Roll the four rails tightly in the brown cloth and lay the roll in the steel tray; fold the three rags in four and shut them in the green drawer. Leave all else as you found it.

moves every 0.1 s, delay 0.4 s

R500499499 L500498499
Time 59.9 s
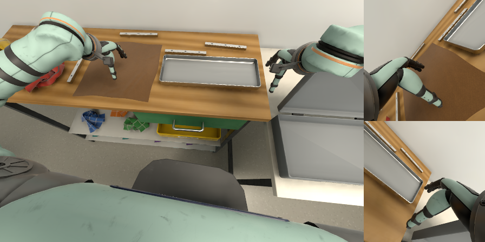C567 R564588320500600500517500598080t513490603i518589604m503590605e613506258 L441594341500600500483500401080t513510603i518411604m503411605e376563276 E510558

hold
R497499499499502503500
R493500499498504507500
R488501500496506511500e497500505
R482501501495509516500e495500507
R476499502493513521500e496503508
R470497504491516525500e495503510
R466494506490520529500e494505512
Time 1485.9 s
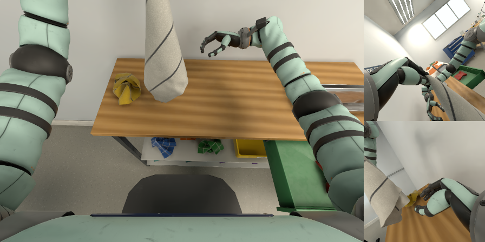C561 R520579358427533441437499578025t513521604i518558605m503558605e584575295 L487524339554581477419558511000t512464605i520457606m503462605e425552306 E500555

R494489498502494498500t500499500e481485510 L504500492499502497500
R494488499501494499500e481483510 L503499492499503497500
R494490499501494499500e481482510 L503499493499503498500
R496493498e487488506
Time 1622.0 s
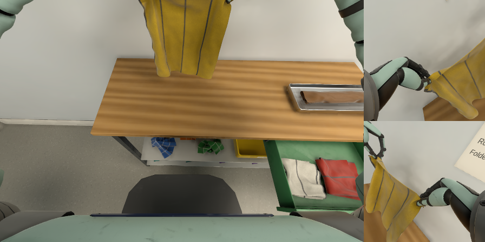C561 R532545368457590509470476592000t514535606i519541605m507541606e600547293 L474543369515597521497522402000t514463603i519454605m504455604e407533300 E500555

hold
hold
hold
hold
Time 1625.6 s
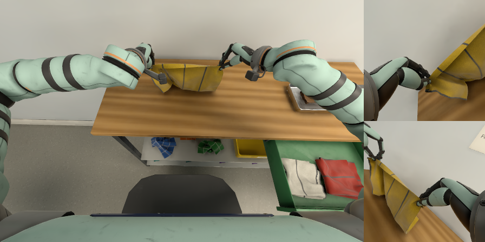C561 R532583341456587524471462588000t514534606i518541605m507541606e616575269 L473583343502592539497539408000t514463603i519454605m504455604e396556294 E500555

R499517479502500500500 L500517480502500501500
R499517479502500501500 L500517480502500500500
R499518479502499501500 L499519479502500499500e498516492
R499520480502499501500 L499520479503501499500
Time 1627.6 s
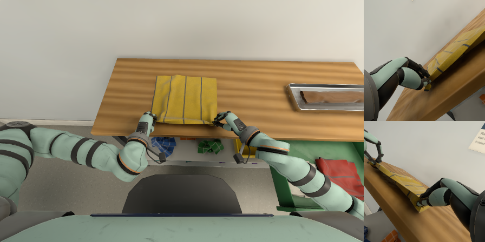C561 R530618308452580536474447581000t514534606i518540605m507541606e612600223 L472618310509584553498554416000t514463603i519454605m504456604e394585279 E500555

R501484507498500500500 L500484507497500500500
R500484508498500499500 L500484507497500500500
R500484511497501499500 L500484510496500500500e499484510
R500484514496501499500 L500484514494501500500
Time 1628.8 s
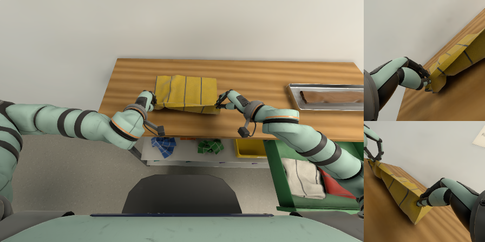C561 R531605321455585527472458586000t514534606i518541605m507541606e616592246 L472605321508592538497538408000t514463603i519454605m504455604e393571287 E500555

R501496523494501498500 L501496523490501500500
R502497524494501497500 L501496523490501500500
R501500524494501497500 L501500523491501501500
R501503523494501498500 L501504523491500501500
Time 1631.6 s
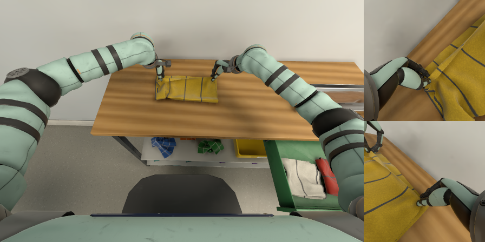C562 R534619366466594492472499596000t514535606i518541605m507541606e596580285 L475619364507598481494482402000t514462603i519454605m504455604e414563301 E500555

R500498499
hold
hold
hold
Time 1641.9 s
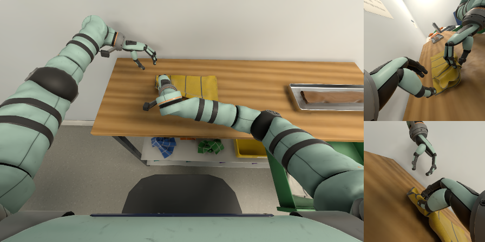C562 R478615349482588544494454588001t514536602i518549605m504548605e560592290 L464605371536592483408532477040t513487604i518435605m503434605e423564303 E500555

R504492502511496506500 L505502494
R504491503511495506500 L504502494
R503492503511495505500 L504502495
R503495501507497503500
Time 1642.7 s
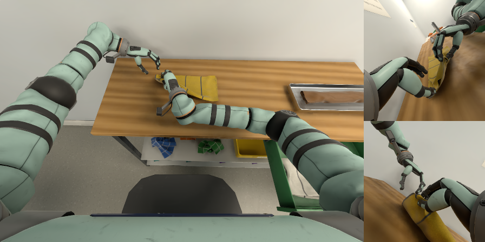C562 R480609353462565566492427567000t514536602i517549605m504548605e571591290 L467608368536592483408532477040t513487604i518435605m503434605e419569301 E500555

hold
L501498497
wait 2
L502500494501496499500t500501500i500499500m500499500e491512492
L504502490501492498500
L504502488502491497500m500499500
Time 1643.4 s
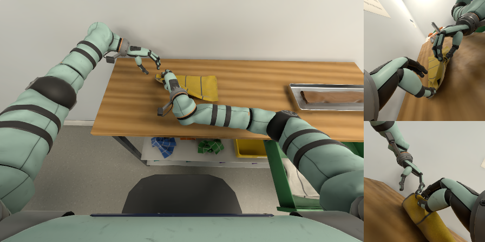C562 R481609353462564567493426567000t514536602i517549605m504548605e571591289 L467608368536592483408532477040t513487604i518435605m503434605e419569301 E500555

L504502488502491497500t500502500i500498500m500499500
L504503489501490497500m500499500
L504504490502490497500t500501500i500499500
L505507491503490497500
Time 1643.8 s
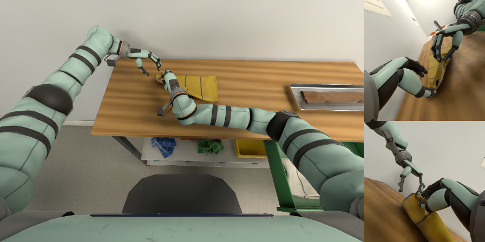C562 R480609353462564566493426567000t514536602i517549605m504548605e571591289 L467609366538592486410533472041t513487604i518434605m503434605e414574297 E500555

L505511492503489498500
L505513492503488499500
L506512492502489499500
L508508495502493499500
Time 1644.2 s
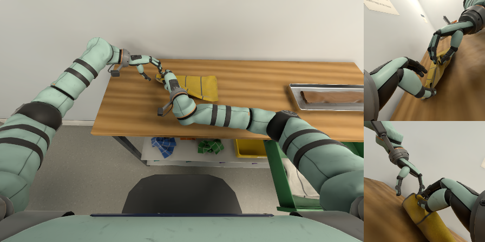C561 R481609353462564566493426567000t514536602i517549605m504548605e571591289 L469612362543590496417538458044t513489604i518432605m503433605e403582287 E500555

L510504499
L512501501
L512500501
L511500500
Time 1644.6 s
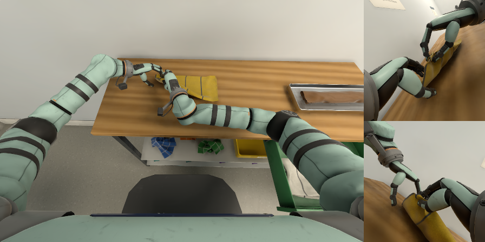C561 R481609353462564567493426567000t514536602i517549605m504548605e571591290 L471617360545589506425541448044t513489604i518432605m503433605e400587282 E500555

L510500500
L506499500
hold
hold
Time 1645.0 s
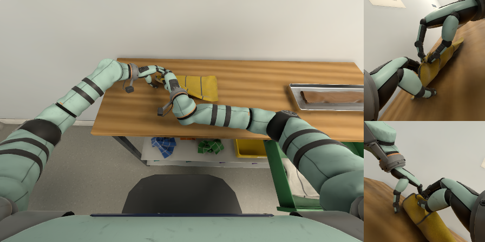C561 R481609353462564567493426567000t514536602i517549605m504548605e571591289 L476619360545589508427542447044t513489604i518432605m503433605e402588282 E500555

hold
hold
L501499499
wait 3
R499502497499501500500 L501498499500503501500
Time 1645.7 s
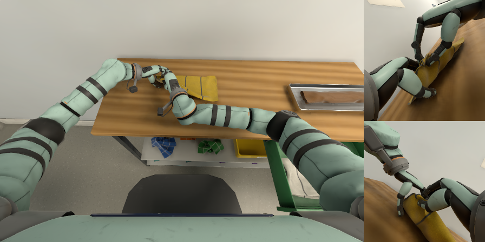C561 R481609353462564567493426567000t514536602i517549605m504548605e571591290 L478619360545589508427542446044t513489604i518432605m503433605e404588283 E500555

R498505495498501499500 L502498498501506501500
R498506494497501499500e496501501 L503498498502506501500
R498507494497501499500 L503498498502506502500
R498506495497501498500 L502498498501507502500
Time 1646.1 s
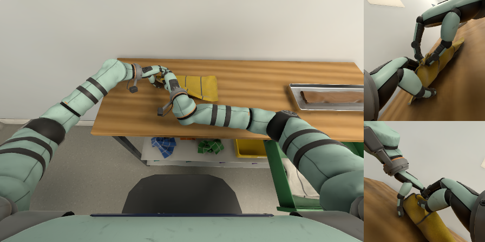C561 R480609352462565566493426567000t514536602i517549605m504548605e571591289 L479619360545589507425541448044t513489604i518432605m503433605e405588284 E500555

R498506494497501498500 L502498497501508502500
R498506494497501499500 L503498496503511503500
R498506494497501499500 L503499496504514504500
R498506494497501498500 L502499496504515504500
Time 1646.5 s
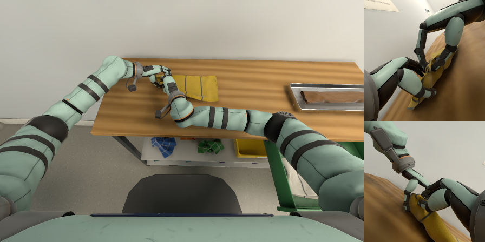C562 R479613350465568564492430571000t514536602i517549605m504548605e569592289 L479619360543590505420541457044t513489604i518432605m503433605e407588285 E500555

R498506494497501498500 L502498496505516504500
R498506494497501499500 L502498495505516504500
R498505494498501499500 L503498495504515503500
Rt500506498i500493498m500498499 L502499497502509502500
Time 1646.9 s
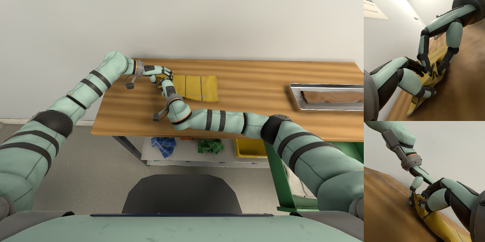C562 R478616348467571562492433574000t514536602i517549605m504548605e568594288 L480619359540592502412539473044t513489604i518432605m503433605e410586288 E500555

R501498497t499497501i500499500m500502500
R501497497t499487502i500507500m500508500
R501496496t499491502i500503500m500504501
R502494490500498501500t499488501i500507500m500507501e506497501
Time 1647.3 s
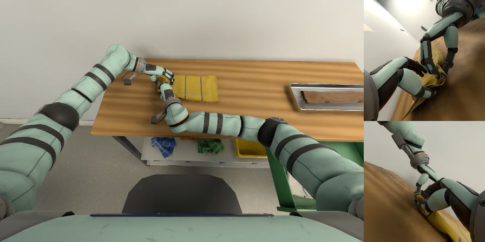C562 R477619346469574559492436576001t514536602i518549605m504548605e566596286 L481619357536593499407536496044t513489604i518432605m503433605e415583292 E500555

R504493484500497501500t500496500i500502500m500502500 L501498498
R505492482500496501500t500496500i500503500m500503500
R506492482500496501500
R506492482500496501500i500502500m500502500
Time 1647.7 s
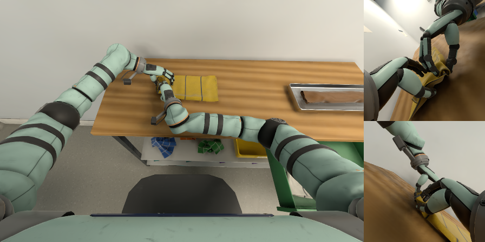C562 R477618345469574559492436576014t513526604i518553605m504553605e566596286 L481619357535594499407535496044t513489604i518432605m503433605e415583293 E500555

R505492483500496501500
R503495489
Re502497502
hold
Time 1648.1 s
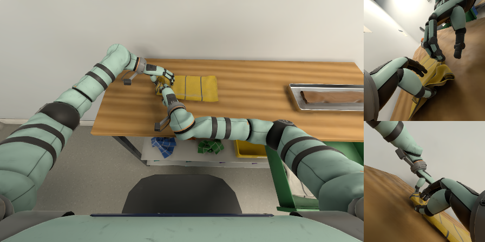C561 R479615337464574557488436576022t513522604i518557605m504557605e571596285 L481620357535594499406535496044t513489604i518432605m503433605e415583293 E500555

hold
hold
hold
R500498499
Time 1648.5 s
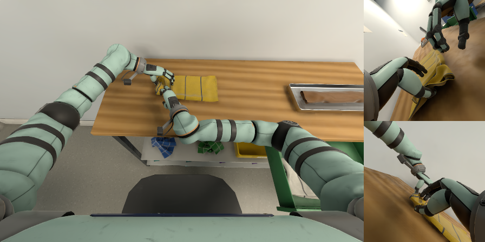C561 R480614334462574556487436575023t513522604i518558605m504558605e575596284 L481620357535594499406535496044t513489604i518432605m503433605e415583293 E500555

R499498499 L500498499
hold
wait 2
R510495493497497499500t500499500 L502497499501501497500t500498500i500501500m500501500
R519490486494493497500i500501500m500501500 L503496499502502493500t500493500i500504500m500502500
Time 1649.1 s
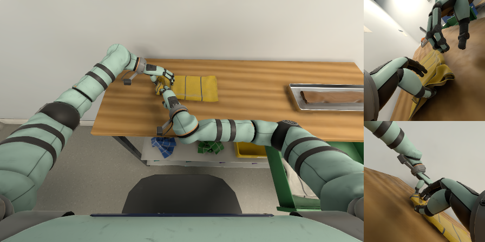C561 R480614334462574556487436575023t513522604i518558605m504558605e574596284 L481620357535594499406535496044t513489604i518432605m503433605e415583293 E500555

R522488484494492497500 L503496498503502491500t500495500i500505500m500505500
R523489485494492497500t500498500i500502500m500502500e531477504 L502497498503501491500t500496500i500503500m500502500
R531489486494489495500e541464505 L500497499t500499500m500502500
R539489488493485493500t500497500i500502500m500502500e550451501 L498497499t500494500i500506500m500506500
R543491490493484492500t500498500e550444496 L498498499t500489500i500512500m500512500
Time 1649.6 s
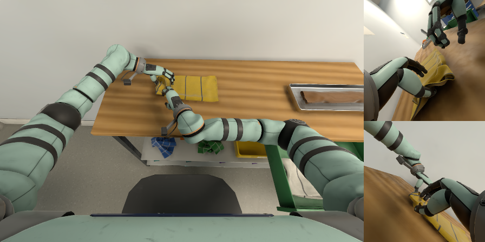C561 R484612331461577551481440578024t513521604i518558605m504558605e580594284 L482619357540592500408540498041t513487605i518434605m503433605e416584292 E500555

R543493492494484492500t500498500i500502500m500502500e545442491 L497499498t500496500i500505500m500505500
R543494493494483491500 L496499498t500495500i500506500m500506500
R542494494494483490500t500498500i500502500m500502500 L496499499t500496500i500506500m500506500
R538495496495485491500 Li500505500m500505500
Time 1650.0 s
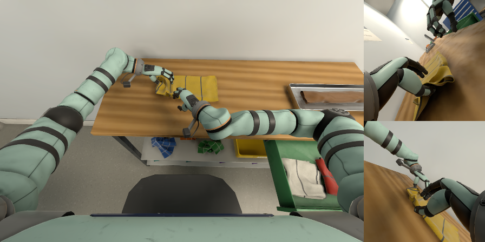C561 R499608324460585534461450578029t512519604i518560605m504560605e603573284 L481618357547588501412547500029t513481605i518439605m503439605e416586291 E500555

R533496497496488492500 Lt500495500i500506500m500506500
R520497498497493494500 Lt500495500i500506500m500506500
Lt500495500i500506500m500506500
Lt500494500i500507500m500506500
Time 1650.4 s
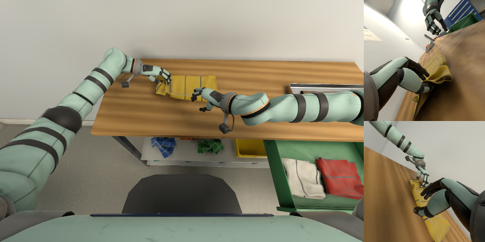C561 R515607321464591520440461570032t512517604i518562605m504562605e614555279 L480618357547588501412547500016t513476605i518447606m503447606e415586291 E500555

R500498500 Lt500494500i500506499m500506500
Lt500493499i500506498m500506499
Li499504499m500503499
Lt501487496i499508497m501506497
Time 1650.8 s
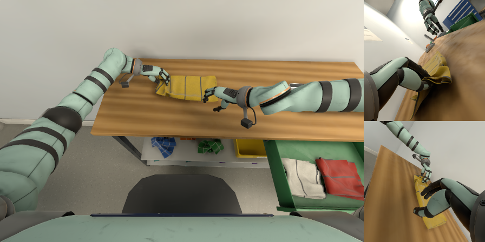C561 R525606320470595512430469564034t512516604i518563605m504563605e618542276 L480618357547588501412547500002t513469605i518454606m503455606e415586291 E500555

R499499498 L499498498t501481493i498512495m501508496
Lt502478491i498515494m501509495
R499499499 Li498514494
hold
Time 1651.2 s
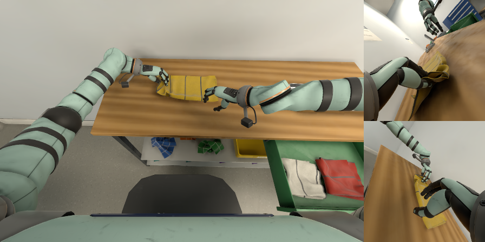C561 R525606320470595512429469564034t512516604i518563605m504563605e618541276 L480618357547588501412547500001t513469606i518455606m503457607e415586291 E500555

hold
R501499499500499500500
R507499499500496498500t500499500i500501500m500501500 L501493499
R514498499499493496500t500498500 L502488498500500501500
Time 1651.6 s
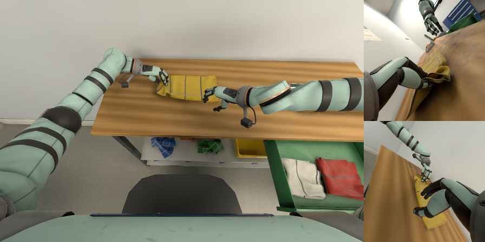C561 R525606320470595512429470564034t512516604i518563605m504563605e617542276 L480618357547588501412547500000t512470606i517458605m504457606e415586291 E500555

R517497499498491496500i500501500m500501500 L502486498500500502500
R518497500498491496500i500501500m500501500 L503485498500500503500
R518497500499491495500i500501500m500501500 L503485499
R518498500499491495500t500499500i500502500m500502500 L503485499500500502500
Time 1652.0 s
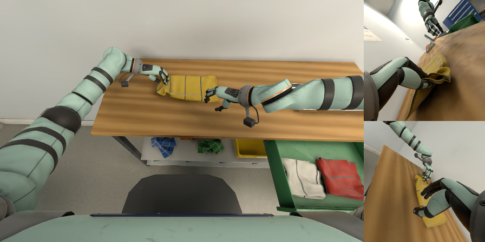C561 R528606320472596510425472560035t512516604i518563605m504563605e617537276 L480616357547589501411547500000t512470606i517458605m504457606e414585291 E500555

R517498501499492495500 L507486498500500503500
R516497503499492494500t500498500 L511486498500500503500
R516497503499491494500 L513485498500500503500e504488508
R516498503499491494500i500501500m500501500e482482507 L513486499500500504500e504487509
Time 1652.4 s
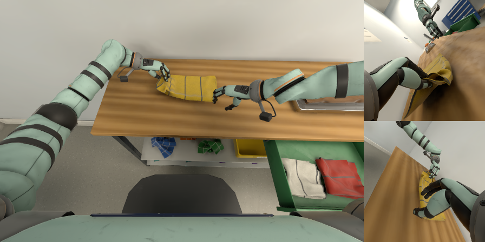C561 R535606320476597506417477551037t512515604i518564605m503564605e615525276 L481611357544590501410544500000t512470606i517458605m504457606e413583292 E500555

R515498502499491494500e488489505 L513486499500500504500
R514498502499491495500e493494503 L512487498500500503500
R509498501 L507491498500500502500
R503499499
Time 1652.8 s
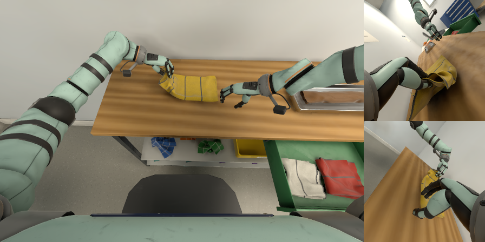C561 R543605322483599502410484540040t512513604i518565605m503566605e607512279 L486606357539592501408539500000t512470606i517458605m504457606e414580294 E500555

R500498499500500499500
L499498499
L499498499
hold
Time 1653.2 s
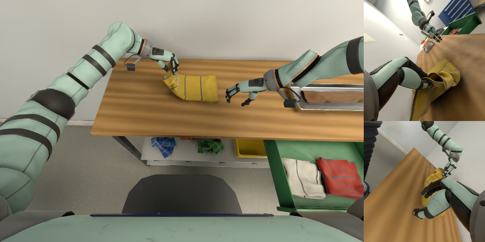C562 R548605322488599499406489531041t512513604i518566605m503566605e604509279 L490602356535594501406535500000t512470606i517458605m504457606e415575297 E500555

hold
R499498499 L507497498500500502500
L515495498500500504500
L518494499500500505500
L518495498500500505500
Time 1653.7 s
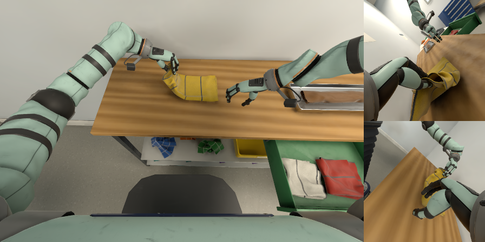C562 R548605322489599499405490531041t512513604i518566605m503566605e604508279 L490602356535594501406535500000t512470606i517458605m504457606e415575297 E500555

L517495498501500504500
L517495498501500504500
L516497499500500504500
L516500499500500504500
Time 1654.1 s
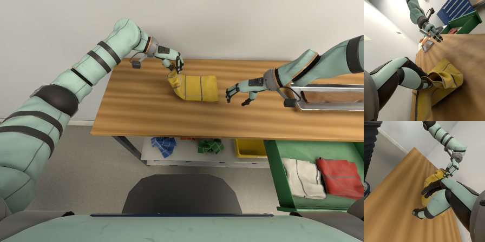C562 R548605322489599499405490531041t512513604i518566605m503566605e604508279 L496600356529596501404529500000t512470606i517458605m504457606e420572300 E500555

L517501499500500505500
L517502498500499505500
L516502498501499504500
L516501499501500504500
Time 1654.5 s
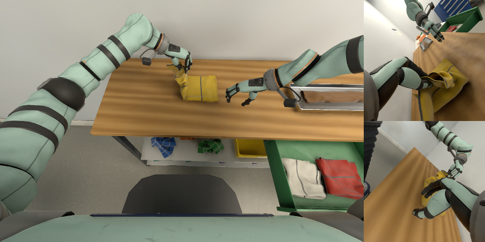C562 R548605322489599499405490531041t512513604i518566605m503566605e604508279 L504600356523597501403523500000t512470606i517458605m504457606e426569302 E500555

L515504499500500505500
L513507498500500505500
L512508498500500504500
L513507498500500504500
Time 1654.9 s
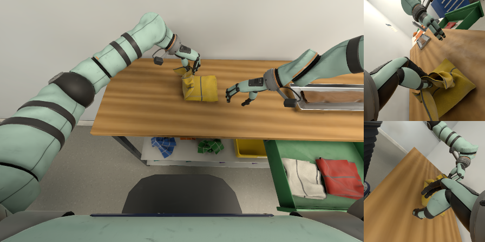C562 R548605322489599499405490531041t512513604i518566605m503566605e604508279 L510601356517599501401517499000t512470606i517458605m504457606e431568303 E500555

L512507498501500504500
L512508499501500505500
L512510499500500506500
L512512498500499506500
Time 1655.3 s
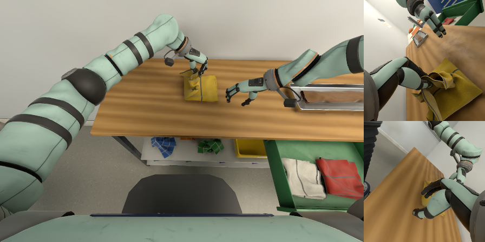C562 R548605322489599499405490531041t512513604i518566605m503566605e604508279 L516605356510600500400510500000t512470606i517458605m504457606e440566304 E500555

L512513498501499506500
L511512498501500506500
L506507498501500504500
hold
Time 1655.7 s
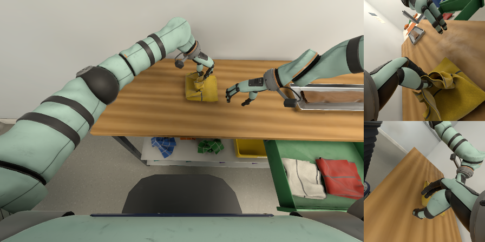C562 R548605322489599499405490531041t512513604i518566605m503566605e604508279 L523610356501600500400501500000t512470606i517458605m504457606e452564304 E500555

hold
L498498498500500500500
hold
hold
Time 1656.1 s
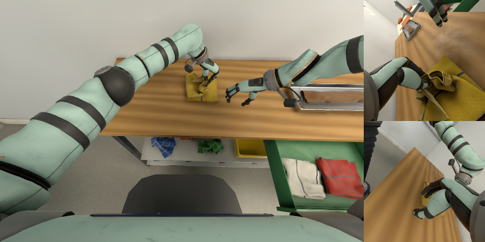C562 R548605322489599499405490531041t512513604i518566605m503566605e603508279 L526615356494600501400494499000t512470606i517458605m504457606e458563302 E500555

hold
hold
L497498498
hold
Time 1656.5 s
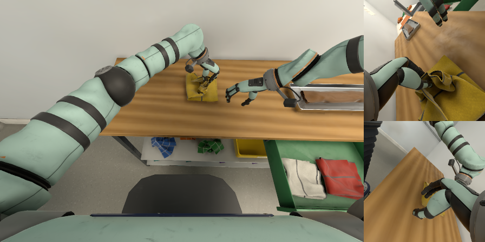C562 R548605322489599499405490531041t512513604i518566605m503566605e604508279 L527615356494600501400494499000t512470606i517458605m504457606e459563302 E500555

hold
hold
L501500497502500503500
L504503497505501506500
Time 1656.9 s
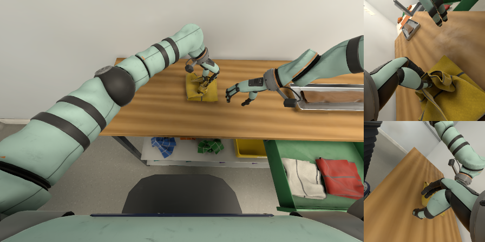C562 R548605322489599499405490531041t512513604i518566605m503566605e604508279 L526615356494600501400494499000t512470606i517458605m504457606e458563303 E500555

L505504497506501508500
L505504496506501508500
L505504496507501507500
L504505497506501507500
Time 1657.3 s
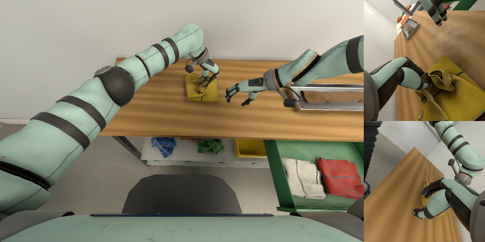C562 R548605322489599499405490531041t512513604i518566605m503566605e604508279 L527615356492600502400492499000t512470606i517458605m504457606e459563302 E500555

L502502498503500504500
L499499498
L498498498501500500500
hold
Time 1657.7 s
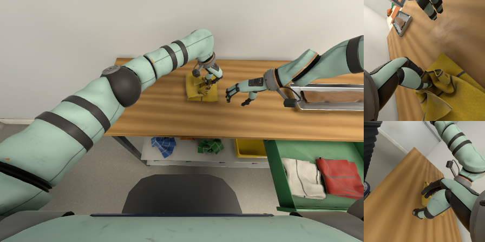C562 R548605322489599499405489531041t512513604i518566605m503566605e603508279 L529618355480597512402480500000t512470606i517458605m504457606e463562301 E500555

hold
L499498498500500495500m500508496
L500498498500500491500t502481494i500509497m500506497
L499499498500500489500t501493497i501497500m500498498
